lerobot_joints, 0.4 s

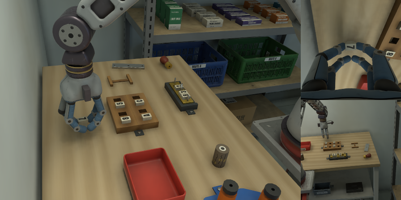R joints 19 39 93 0 48 151, 881 -192 843, 0 0 -100, -98 -18 0, 21, tips 18 -18 147, 18 19 147, -18 9 144, -18 -8 143. Torso joints 333. Base. Camera 913 366 1299, -29 -77 -57, -95 31 6
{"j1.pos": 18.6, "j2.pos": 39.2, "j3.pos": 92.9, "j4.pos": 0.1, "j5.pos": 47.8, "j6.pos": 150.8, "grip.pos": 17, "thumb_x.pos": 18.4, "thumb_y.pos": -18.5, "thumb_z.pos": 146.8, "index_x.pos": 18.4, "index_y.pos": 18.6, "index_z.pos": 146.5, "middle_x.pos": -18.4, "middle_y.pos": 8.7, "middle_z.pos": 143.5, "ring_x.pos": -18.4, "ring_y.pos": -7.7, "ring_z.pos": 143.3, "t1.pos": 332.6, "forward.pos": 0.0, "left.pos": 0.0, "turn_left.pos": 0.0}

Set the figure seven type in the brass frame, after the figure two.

{"j1.pos": 20.5, "j2.pos": 31.8, "j3.pos": 95.2, "j4.pos": 0.2, "j5.pos": 52.7, "j6.pos": 136.6, "grip.pos": 5, "thumb_x.pos": 18.4, "thumb_y.pos": -4.5, "thumb_z.pos": 141.8, "index_x.pos": 18.4, "index_y.pos": 0.3, "index_z.pos": 139.5, "middle_x.pos": -18.4, "middle_y.pos": 1.4, "middle_z.pos": 140.1, "ring_x.pos": -18.4, "ring_y.pos": -0.4, "ring_z.pos": 140.4, "t1.pos": 332.6, "forward.pos": 0.0, "left.pos": -0.1, "turn_left.pos": 0.0}
